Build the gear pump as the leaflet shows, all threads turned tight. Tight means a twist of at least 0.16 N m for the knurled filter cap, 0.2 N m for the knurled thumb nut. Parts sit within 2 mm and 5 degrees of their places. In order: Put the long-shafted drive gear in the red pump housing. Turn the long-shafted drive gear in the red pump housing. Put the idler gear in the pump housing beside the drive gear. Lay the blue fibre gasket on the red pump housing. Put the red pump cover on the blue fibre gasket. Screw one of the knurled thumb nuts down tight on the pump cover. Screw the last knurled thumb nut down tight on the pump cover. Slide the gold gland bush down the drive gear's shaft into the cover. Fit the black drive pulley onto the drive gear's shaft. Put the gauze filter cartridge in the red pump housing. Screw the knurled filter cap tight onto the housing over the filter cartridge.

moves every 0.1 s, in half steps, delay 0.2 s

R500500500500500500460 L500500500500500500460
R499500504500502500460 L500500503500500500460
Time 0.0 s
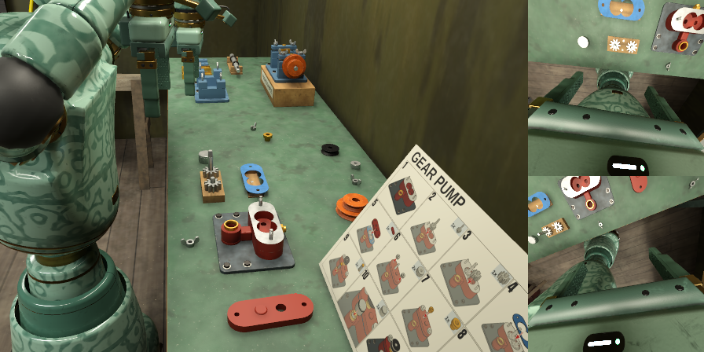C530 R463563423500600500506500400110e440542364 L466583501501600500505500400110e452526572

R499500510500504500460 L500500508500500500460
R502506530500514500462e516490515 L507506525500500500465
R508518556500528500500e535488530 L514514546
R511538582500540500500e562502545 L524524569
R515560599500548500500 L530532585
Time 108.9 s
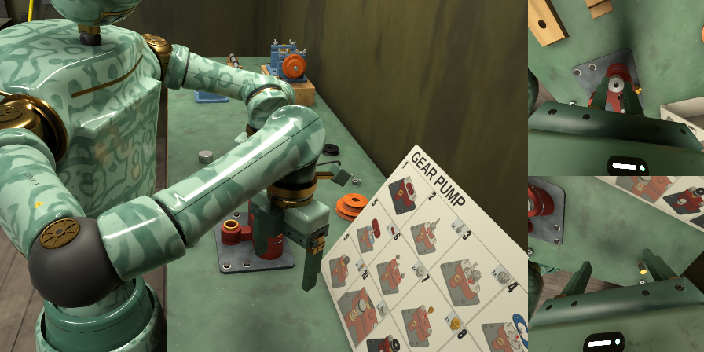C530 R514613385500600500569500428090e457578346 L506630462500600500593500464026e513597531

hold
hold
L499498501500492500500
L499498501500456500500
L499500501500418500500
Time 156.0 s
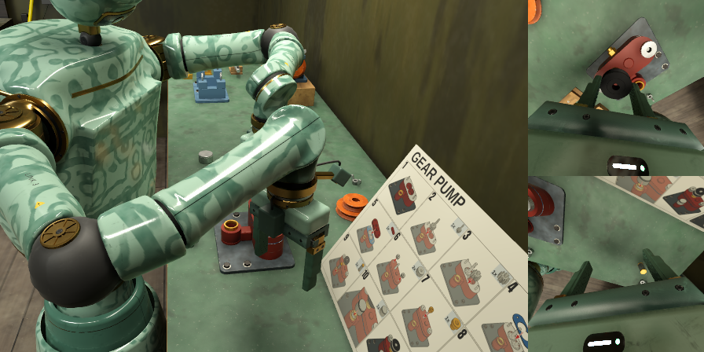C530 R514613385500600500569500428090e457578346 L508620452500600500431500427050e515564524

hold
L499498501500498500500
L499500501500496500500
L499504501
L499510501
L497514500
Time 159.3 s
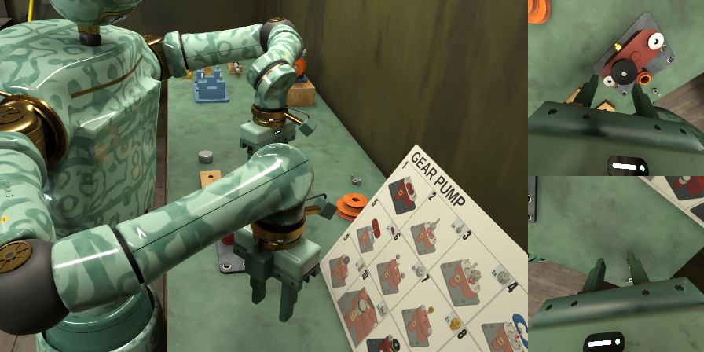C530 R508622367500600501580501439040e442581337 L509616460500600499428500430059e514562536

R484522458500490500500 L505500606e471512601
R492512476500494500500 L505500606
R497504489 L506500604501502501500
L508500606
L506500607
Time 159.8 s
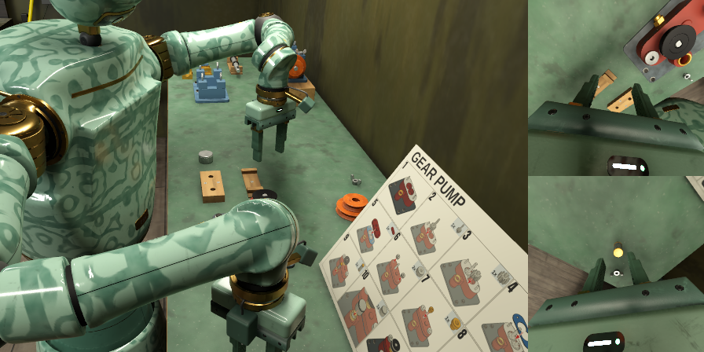C530 R504629355500600501585500448040e435583334 L511616485500600500428500431059e508565558

L505500606501502499500
L506500604
L506500604501502501500
L506500604
L506500599
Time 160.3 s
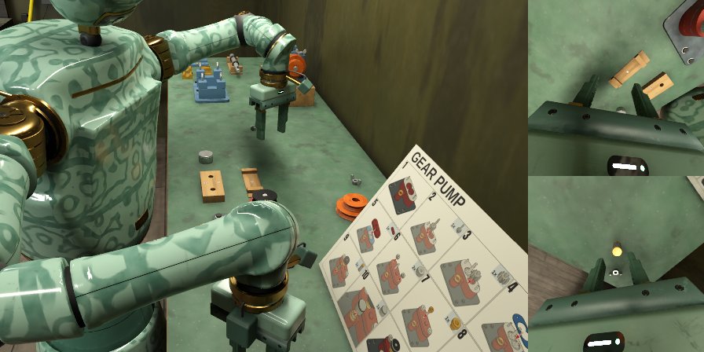C530 R504629355500600500585500448040e435582334 L513616515501600499426500432059e487570586

L506500588
L505500568501502499500
L504500548
L501500528
L500500514
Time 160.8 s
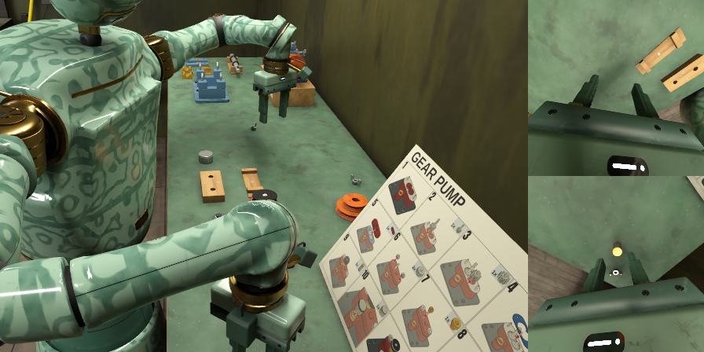C530 R504629355500600500585500448040e435582334 L515616537500600500425500434059e471574596

hold
hold
hold
R500506500500500500494
R501516499
R501530499500500500494
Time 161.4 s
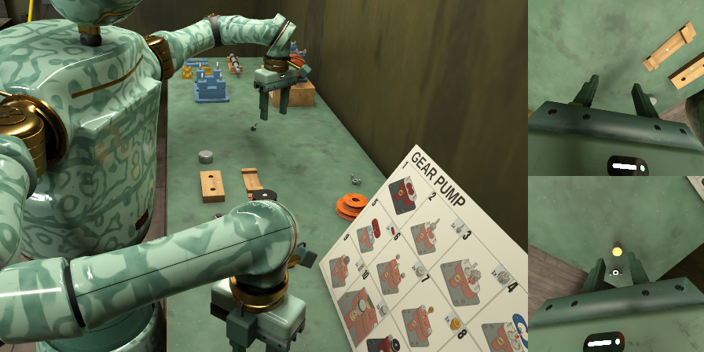C530 R504629355500600500585500448040e435583334 L515616540500600500425500433059e470574596

R500540500500500500494
R500540500
R500532500
R500520500
R500510500
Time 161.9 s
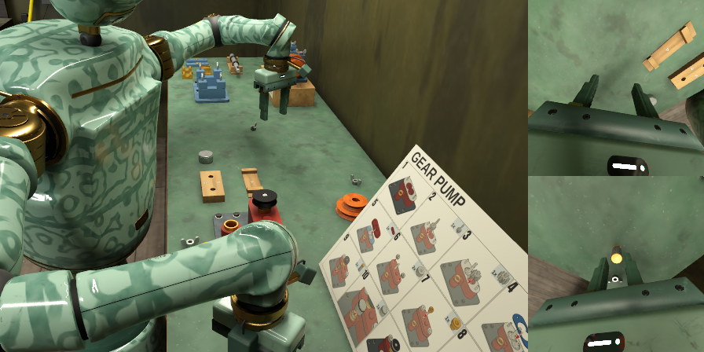C530 R504638354500600500585500448028e435587334 L515616540500600500425500433059e470574596

hold
hold
R499498501500498500494
hold
R497500500500500500494
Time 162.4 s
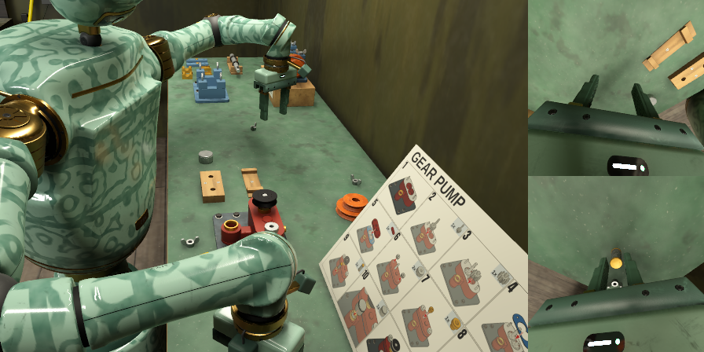C530 R504640354500600500585500448024e435587334 L515616540500600500425500433059e470574596

R499500499
hold
hold
R500500500500500500494
hold
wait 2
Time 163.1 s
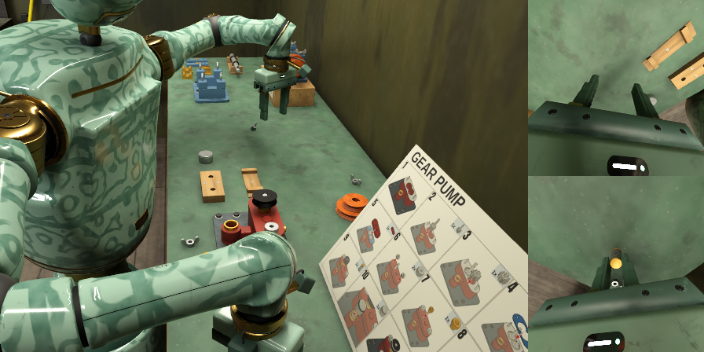C530 R504640354500600500585501448020e435587334 L515616540500600500425500433059e470574596

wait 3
R500494500
R500486503
R498464514500496500500
R495444531500492500500
R492432555500486500500
R488434577500482500500
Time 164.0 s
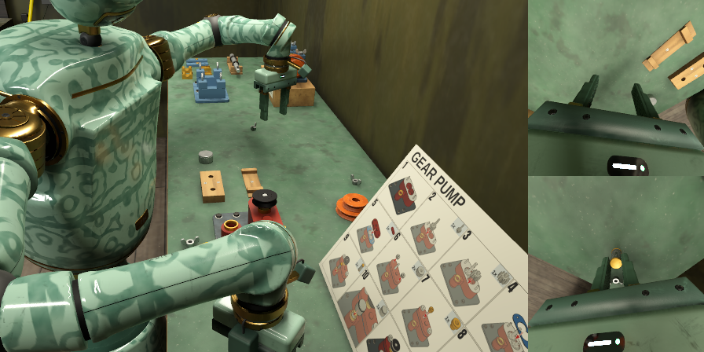C530 R504633357500600500587500451020e436585334 L515616540500600500425500433059e470574596

R486448591500478500500
R484464600501476501500
R484480602501474501500
R484492602503474500500
R484498602503474500500
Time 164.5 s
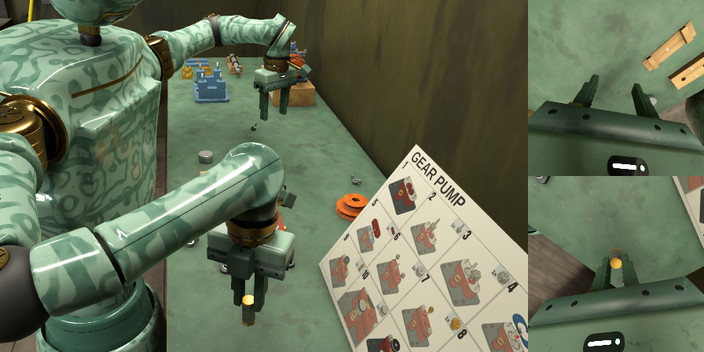C530 R501621378500600500594500467020e442581337 L515616540500600500425500433059e470574596

R484500602503476500500
R484500600500476500500
R482498601500474500500
R484498602503474500500
R484498602503476500500
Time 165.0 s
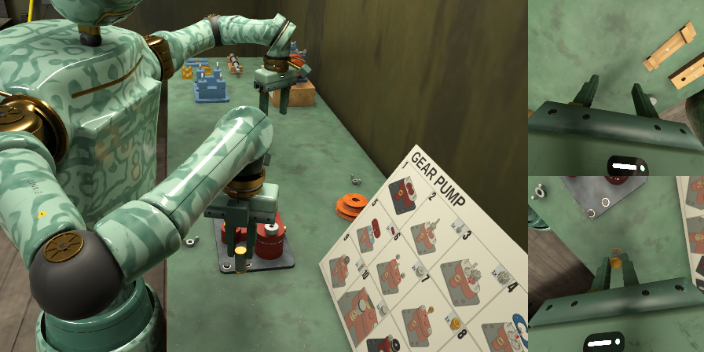C530 R496621408500600499600500492020e460582348 L515616540500600500425501433059e470574596

R484498600503476500500
R483498597500476500500
R485498592500476500500
R487500581501480499500
R489506561503484500500
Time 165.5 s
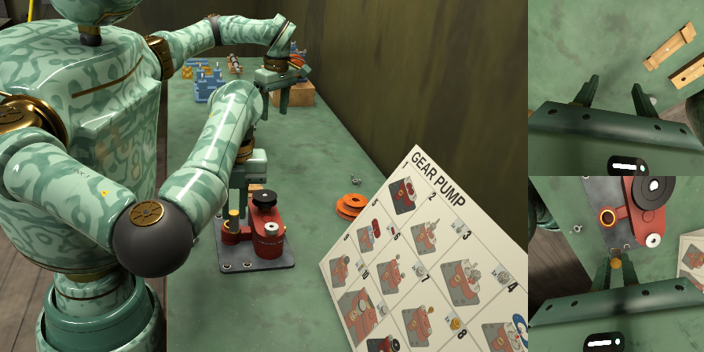C530 R492621434500600499599500515020e475582366 L515616540500600500425501433059e470574596

R491514541503488500500
R495514526
R498510511500498500500
R499506504
hold
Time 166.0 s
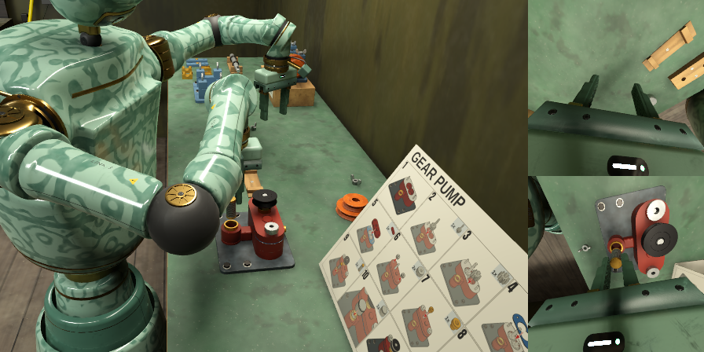C530 R491624444500600500597500523020e480584375 L515616540500600500425500433059e470574596

hold
R499498499
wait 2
R500500497
R501502496
R500506497
R500510500
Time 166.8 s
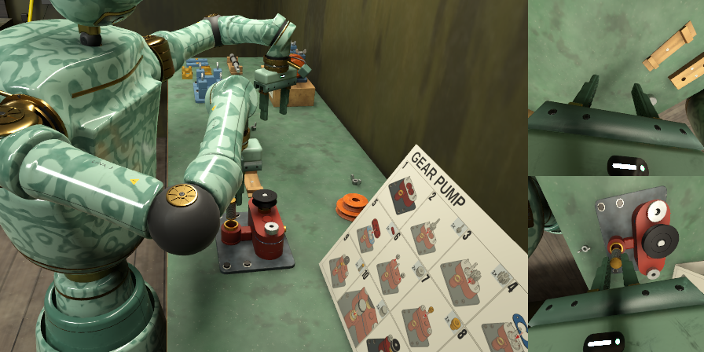C530 R491624444500600500597500524020e480584374 L515616540500600500425500433059e470574596

R500514500
R500520500
R499524499
R497526500
R497528500
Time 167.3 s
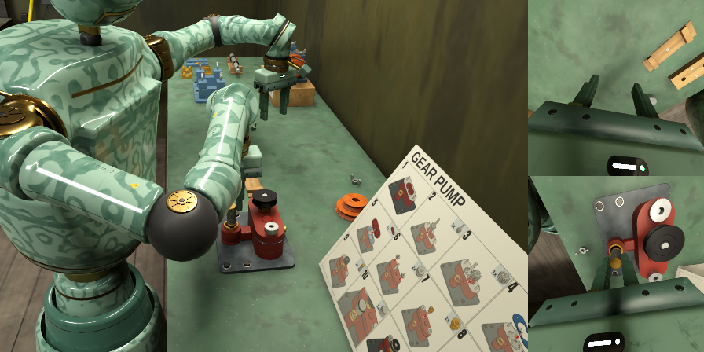C530 R491629444500600500597500524020e479587374 L515616540500600500425500433059e470574596

R500528500
R500524500
R499520499
R499514499
R499508499
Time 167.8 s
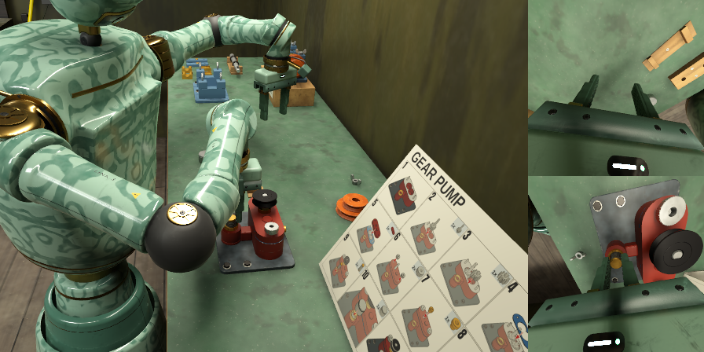C530 R491636444500600500597500524020e478592374 L515616540500600500425500433059e470574596

hold
hold
R500502497500500500510
hold
hold
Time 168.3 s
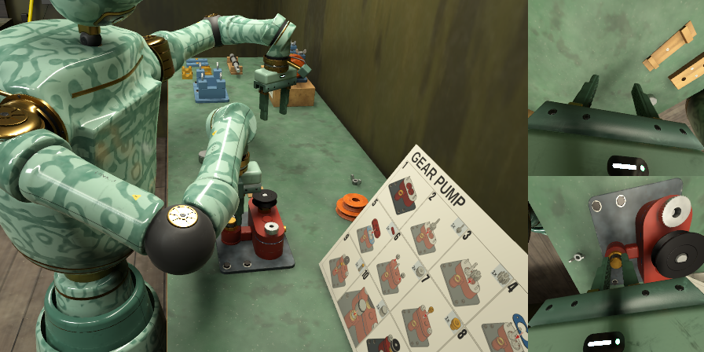C530 R491637444500600500597500524030e478592374 L515616540500600500425500433059e470574596

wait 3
R497492497
R497480497
R500454500
R500430500500500500540
R499420499500500500540
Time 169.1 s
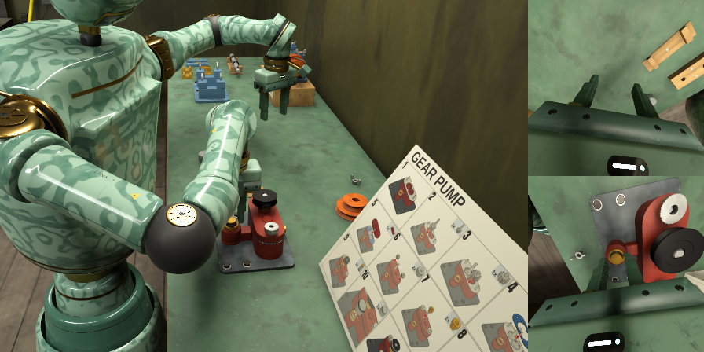C530 R491634444500600500597500523030e478591374 L515616540500600500425500433059e470574596

R495422490500500500540
R488438472500500500522
R482460455
R478480447
R481492450
